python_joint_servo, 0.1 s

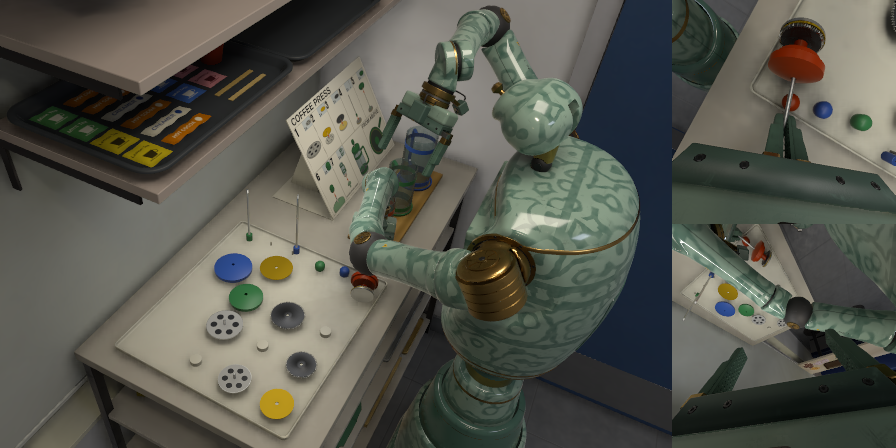R joints 133 29 -83 121 140 -79 49, 304 18 455, 17 46 -87, -95 32 -1, 110. L joints 65 -14 -86 62 111 -136 55, 381 -62 47, -10 34 -93, 95 31 0, 4. Torso joints 392. Base. Camera 5 1010 1165, 30 -68 -66, -89 -46 6
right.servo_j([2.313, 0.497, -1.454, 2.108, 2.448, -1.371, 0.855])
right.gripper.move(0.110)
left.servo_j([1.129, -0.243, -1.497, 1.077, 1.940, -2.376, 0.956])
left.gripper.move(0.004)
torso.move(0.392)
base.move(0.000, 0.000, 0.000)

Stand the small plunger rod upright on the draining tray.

left.servo_j([1.130, -0.241, -1.499, 1.082, 1.944, -2.377, 0.961])
left.gripper.move(0.000)
